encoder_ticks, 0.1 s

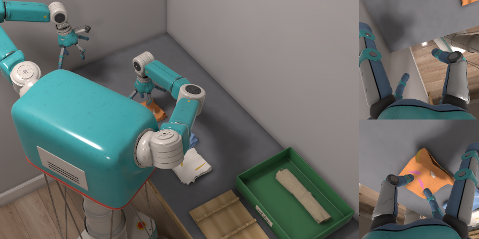R joints 77 3 -72 65 -107 86 13, 436 74 69, -1 2 -100, -48 -88 -1, 33, tips 0 -23 123, 96 0 109, 0 23 123, -96 0 109. L joints 101 97 -106 120 -75 64 -51, 387 389 212, 8 -13 -99, 4 -99 13, 69, tips 0 41 123, 97 0 108, 0 -42 123, -96 0 109. Torso joints 431. Base. Camera -641 -709 1484, 57 32 -76, 51 -86 2
2925,2088,1234,2786,830,3024,2194,33,0,-23,123,96,0,109,0,23,123,-96,0,109,3199,3148,839,3410,1196,2781,1468,69,0,41,123,97,0,108,0,-42,123,-96,0,109,431,0,0,2048

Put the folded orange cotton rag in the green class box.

2926,2056,1226,2735,826,3003,2149,32,0,-23,123,96,0,109,0,23,123,-96,0,108,3199,3148,839,3409,1196,2781,1468,70,0,42,123,97,0,108,0,-42,123,-97,0,108,431,0,0,2048
